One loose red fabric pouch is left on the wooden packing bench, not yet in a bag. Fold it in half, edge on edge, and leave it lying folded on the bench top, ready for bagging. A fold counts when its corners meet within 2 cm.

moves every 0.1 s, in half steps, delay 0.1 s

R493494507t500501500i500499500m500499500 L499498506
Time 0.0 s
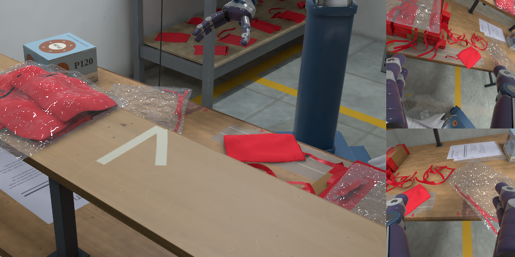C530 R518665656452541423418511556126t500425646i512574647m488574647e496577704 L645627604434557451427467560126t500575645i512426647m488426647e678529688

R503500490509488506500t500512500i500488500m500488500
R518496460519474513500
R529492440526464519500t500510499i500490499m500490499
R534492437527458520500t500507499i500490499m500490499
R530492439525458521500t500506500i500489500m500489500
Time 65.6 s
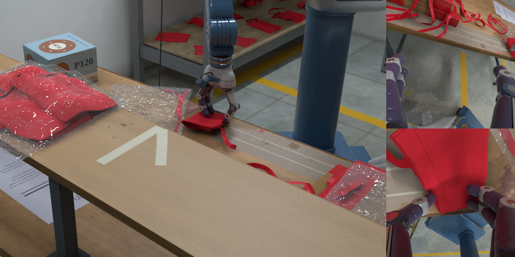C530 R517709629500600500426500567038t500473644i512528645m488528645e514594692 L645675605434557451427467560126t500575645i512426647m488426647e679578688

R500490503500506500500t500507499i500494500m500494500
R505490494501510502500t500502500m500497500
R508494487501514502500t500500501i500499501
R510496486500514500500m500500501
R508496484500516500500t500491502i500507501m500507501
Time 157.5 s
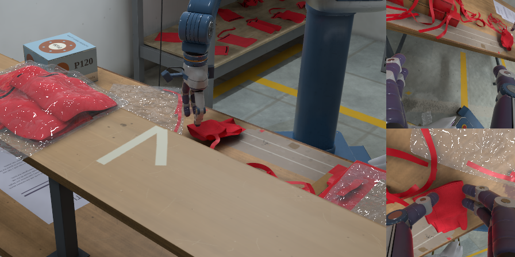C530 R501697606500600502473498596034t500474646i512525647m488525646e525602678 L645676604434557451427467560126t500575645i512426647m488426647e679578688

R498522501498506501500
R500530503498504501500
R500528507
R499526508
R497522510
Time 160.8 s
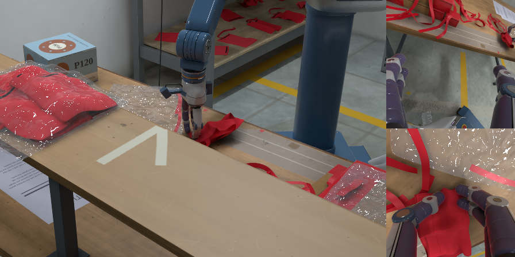C530 R501709607501600502474499597015t500484647i512514647m488516646e525610675 L646675605434557451427467560126t500575645i512426647m488426647e679578688

R496508518501502502500
R494508519i500493499m500496500
R494508516i500493499m500496500
Ri500493499m500496500
Rt500503499
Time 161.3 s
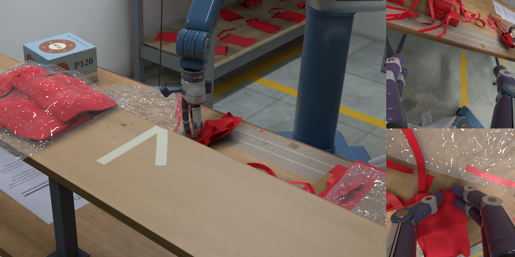C530 R500709608501600502475498597011t500481647i512508647m488510646e524609676 L646675605434557451427467560126t500575645i512426647m488426647e679578688

Ri500499499m500496501 L497500502
hold
Rm500499500
Rt500509497i500493498m500497499
Rt500515494i500488496m500493497
R498506511t500522490i500483493m500487494
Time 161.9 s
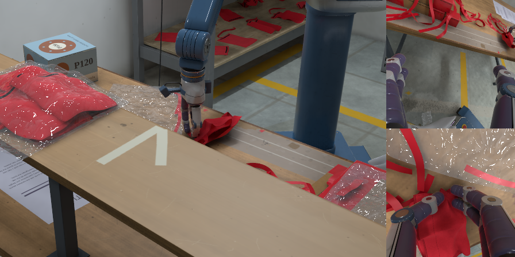C530 R500709608501600502475498597004t500486645i512505646m488507645e524609676 L646675605434557451427467560126t500575645i512426647m488426647e679578688

R497502512t500523488i500481491m500484492
R497500512m500484493
R497500512t500519490i500485492
R497500512m500485493
Ri500484492
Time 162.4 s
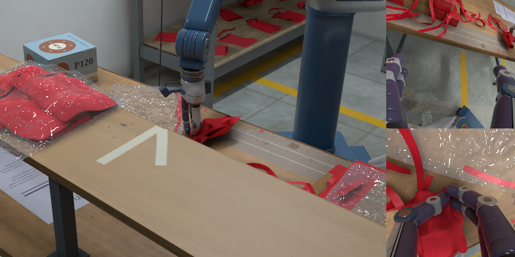C530 R500709609501600502475498597000t500490643i512501645m488505645e524608677 L645676604434557451427467560126t500575645i512426647m488426647e679578688

hold
hold
R497502512t500520489
Rm500485492
hold
R497502510
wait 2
R497494510
R497492510
R498492511
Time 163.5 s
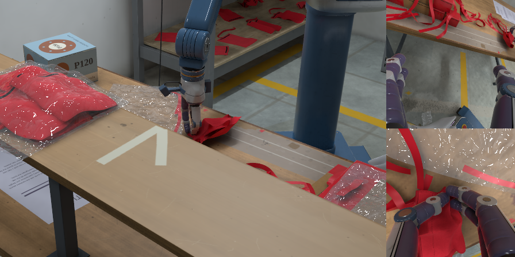C530 R500709609501600502475498597000t500490643i512501645m488505645e524608677 L645676604434557451427467560126t500575645i512426647m488426647e679578688

R498490511t500520490m500485493
Rt500513494i500493495m500492496
Rt500499499i500508499m500505500
Rt500489502i500519501m500515502
Rt500485503i500522503m500516502
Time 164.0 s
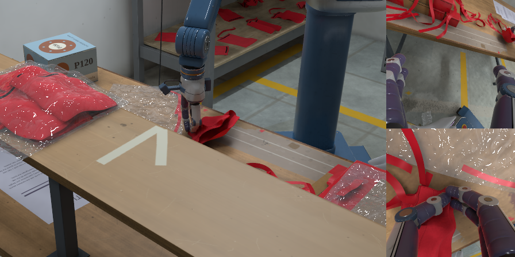C530 R500708609501600502475498597003t500489643i512507644m488510645e523607678 L645676604434557451427467560126t500575645i512426647m488426647e679578688

Ri500515502
Rt500495501i500506501m500505500
Rt500499500
R498494511t500496500i500504500m500504500
R498486511
R497476510t500495500i500506500m500506500
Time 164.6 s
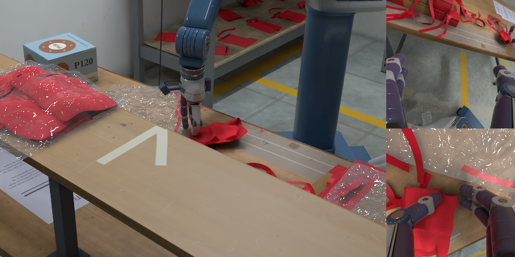C530 R500708609501600502475498597030t500476645i512523647m488523647e523606678 L645676604434557451427467560126t500575645i512426647m488426647e679578688

R498466511t500496500
R498460514
R496460515
R494462516i500501500m500501500
R496474515
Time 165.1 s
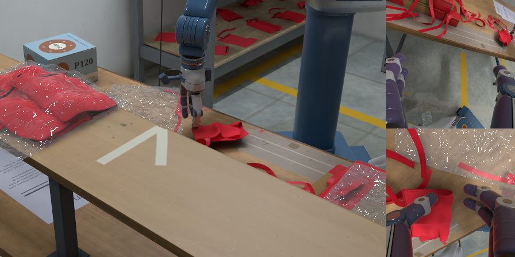C530 R500699610501600502475498597039t500471645i512527647m488527647e522601681 L645676604434557451427467560126t500575645i512426647m488426647e679578688

R498486511
hold
hold
R498498511
hold
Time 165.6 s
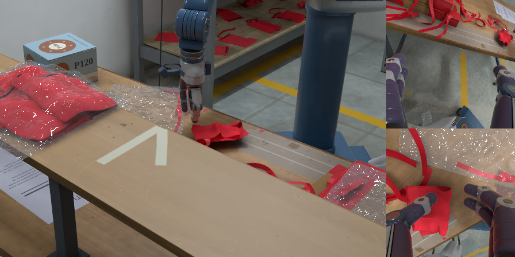C530 R500697610501600502475498597040t500471645i512528647m488528647e521600682 L645676604434557451427467560126t500575645i512426647m488426647e679578688

R507494507t500505500i500495500m500495500
R525490497501504502500
R540488491t500505500i500495500m500495500
R546488489501504502500t500505500i500495500m500495500
R545488490501504502500t500505500i500495500m500495500
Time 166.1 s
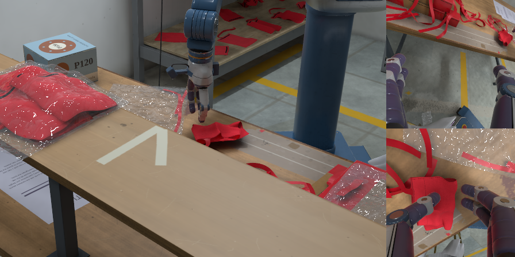C530 R507696607500600503477497597028t500477645i512522647m488522647e526599679 L645676604434557451427467560126t500575645i512426647m488426647e679578688

R544488493501504502500t500505500i500495500m500495500
R544492496503506500500t500505500i500495500m500495500
R546496499506506498500t500505500i500495500m500495500
R548500502508506497500t500505500i500495500m500495500
R548500502508506497500t500505500i500494500m500495500
